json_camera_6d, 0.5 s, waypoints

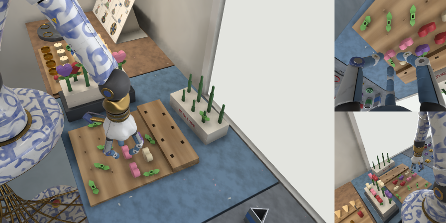R -132 113 811, -4 70 71, 66 -52 54, 35, tips 0 -25 147, 22 12 146, -22 13 146. Base. Camera 792, 4 -70 -71
{"arm": {"position": [-0.132, 0.113, 0.811], "rotation": [-0.752, -0.490, 0.441, 0.658, -0.520, 0.545], "gripper": 0.035, "thumb": [0.000, -0.025, 0.147], "index": [0.022, 0.012, 0.146], "middle": [-0.022, 0.013, 0.146]}, "base": [0.000, 0.000, 0.000]}

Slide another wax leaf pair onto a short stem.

{"arm": {"position": [-0.225, 0.207, 0.817], "rotation": [-0.588, -0.586, 0.557, 0.808, -0.400, 0.433], "gripper": 0.035, "thumb": [0.000, -0.025, 0.147], "index": [0.023, 0.013, 0.146], "middle": [-0.022, 0.013, 0.147]}, "base": [0.000, 0.000, 0.000]}
